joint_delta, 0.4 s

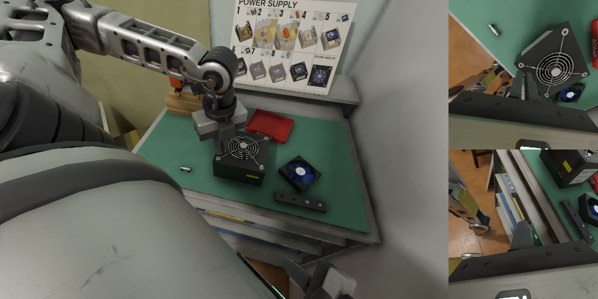R joints -28 9 -17 131 -136 74 -98, 231 -13 29, 17 76 -63, 86 20 47, 0. L joints 109 73 -120 136 -95 78 -51, 302 264 150, 1 0 -100, 92 -38 1, 8. Torso joints 480. Base. Head 44 51. Camera 94 53 508, 45 44 -78, 69 -72 0

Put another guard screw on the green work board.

R500500500502499502502501 L463298544434540462488492 T499 B500500500 E500500
